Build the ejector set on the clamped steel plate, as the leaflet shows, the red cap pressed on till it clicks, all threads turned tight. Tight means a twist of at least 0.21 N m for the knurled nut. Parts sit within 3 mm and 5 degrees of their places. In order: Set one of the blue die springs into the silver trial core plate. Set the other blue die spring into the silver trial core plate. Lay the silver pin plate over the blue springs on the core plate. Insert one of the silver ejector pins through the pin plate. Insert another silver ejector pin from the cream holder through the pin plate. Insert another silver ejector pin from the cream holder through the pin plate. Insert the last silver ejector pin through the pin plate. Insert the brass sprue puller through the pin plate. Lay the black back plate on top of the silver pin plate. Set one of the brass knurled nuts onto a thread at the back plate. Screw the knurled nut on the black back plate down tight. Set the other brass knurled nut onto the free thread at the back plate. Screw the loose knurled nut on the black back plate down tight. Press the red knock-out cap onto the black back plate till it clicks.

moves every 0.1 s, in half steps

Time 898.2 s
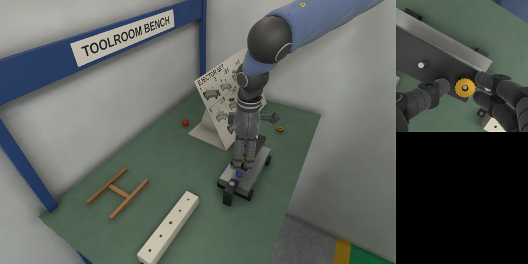C540 R533628379500600500492500400035t500471676i515528678m485528679e628507416

hold
hold
R499498496t500505500i500495500m500494499
R497498493
R497498493500502500500t500505500i500495500m500494500
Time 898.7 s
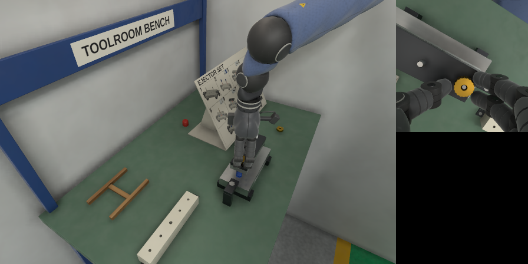C540 R532628379500600500492500400026t500475676i515524678m485523678e628506416

R499498496500506500500t500505500i500495500m500495500
R500498498500516500500t500505500i500495500m500496500
R502498498500528500500t500499500i500495500m500495500
R503498497500546500500t500503499i500497499m500497499e503508505
R501498496500560500500t500510496i500493497m500492497
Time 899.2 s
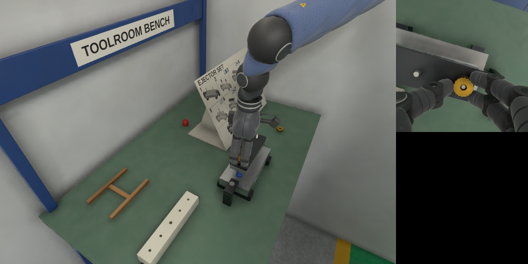C540 R532628379500600500464500407020t500477676i515520678m485519678e628507416

R500498498500560498500t500518493i500489495m500487495
R500498498500550500500t500519492i500488495m500487495
R499496496500530500500t500515494i500489496m500488496
R498496498t500517493i500489496m500487495
Rm500486495
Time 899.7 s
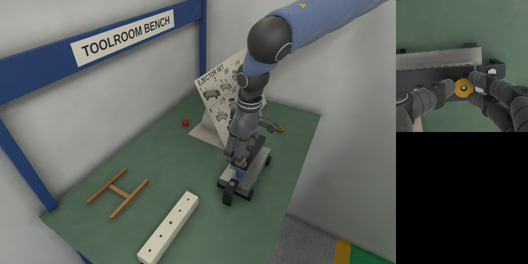C540 R533628379500600499438500422017t500479676i515518677m485519678e628510417

hold
R498496498502506500500e500496498
R498496498502528500500e502500500
R498496498500548500500
R498496500500536500500
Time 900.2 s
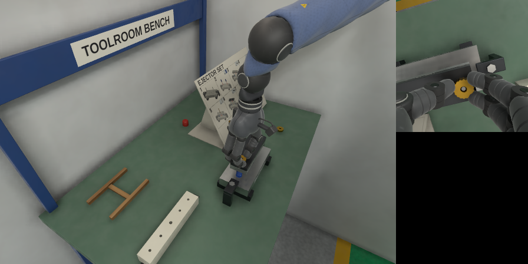C540 R533628378500600499423500437017t500479676i515516677m485521678e628510418

Ri500492497m500484494
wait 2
Rt500509497i500497499m500491497
Rt500499500i500500499m500499500
Rt500498500i500501500m500501500
R496494501t500497500i500503500m500503500
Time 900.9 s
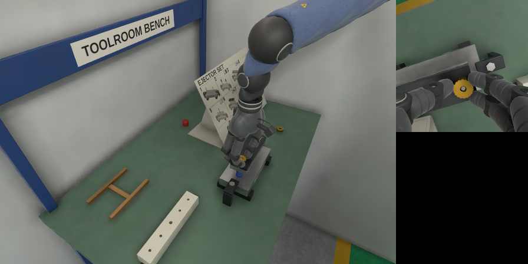C540 R533628378500600500421500439022t500476676i515519677m485522678e628510418

R498476502500502500500t500497500i500503500m500504500
R501456504502498500500t500493500i500509500m500508500
R520448523503478503500t500492500i500512500m500508500e548478496
R539452547508456508500i500510500e580482501
R553468565519438515500i500505500e605498507
